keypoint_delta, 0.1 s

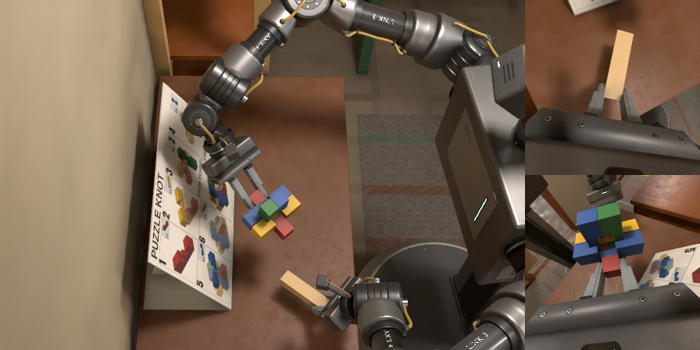R -1 1417 753, 51 66 -55, -74 0 -68, 27. L 144 1559 573, -41 86 31, 61 1 79, 26. Base. Camera 2440, 1 87 50, 100 -1 0

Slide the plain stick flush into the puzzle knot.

R518537525474495468511495507 L490495488505507478535508521 B500500500
